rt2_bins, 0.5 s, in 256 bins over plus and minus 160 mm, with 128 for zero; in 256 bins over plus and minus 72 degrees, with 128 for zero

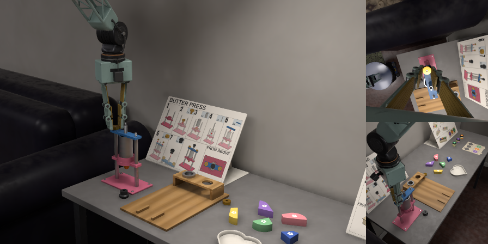R 879 152 1018, 0 -1 -100, 93 -37 0, 28. Camera -228 -1145 1539, 72 62 -29, 66 -75 1

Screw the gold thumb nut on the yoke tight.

0 128 128 127 128 128 119 255
